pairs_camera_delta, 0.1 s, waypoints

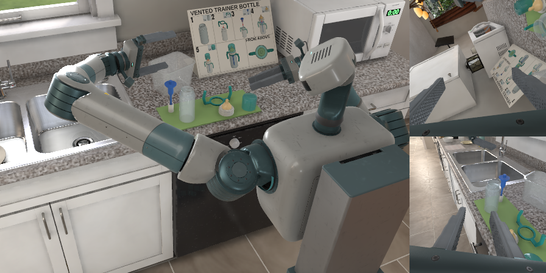R 172 -190 1526, -92 33 21, 1 -52 86, 46. L -128 -297 1470, 79 -31 53, -25 62 74, 128. Base. Camera 1008, 3 -78 -62

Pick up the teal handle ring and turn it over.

R: position x=-18 y=-8 z=+113 rotation rx=+5.7 ry=+20.4 rz=+2.7 | L: position x=+0 y=-1 z=+1 | base forward=+0 left=+0 turn_left=+0.0
